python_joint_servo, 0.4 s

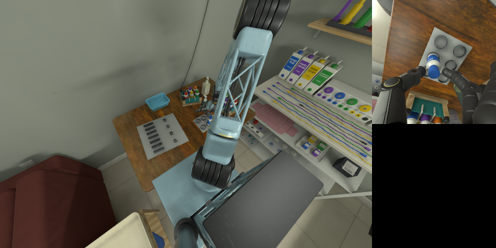R joints 54 36 8 126 -9 17 -60, 413 -372 122, 3 1 -100, 94 35 3, 38, tips 0 -32 176, 30 124 157, 0 30 178, -30 122 160. Torso joints 568. Camera -1 163 948, 47 -32 -82, -56 -83 0
arm.servo_j([0.943, 0.635, 0.132, 2.206, -0.163, 0.294, -1.040])
arm.gripper.move(0.038)
arm.move_thumb(0.000, -0.032, 0.176)
arm.move_index(0.030, 0.124, 0.157)
arm.move_middle(0.000, 0.030, 0.178)
arm.move_ring(-0.030, 0.122, 0.160)
torso.move(0.568)

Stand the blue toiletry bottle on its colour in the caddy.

arm.gripper.move(0.024)
arm.move_thumb(0.000, -0.024, 0.176)
arm.move_index(0.030, 0.125, 0.157)
arm.move_middle(0.000, 0.022, 0.178)
arm.move_ring(-0.030, 0.125, 0.157)
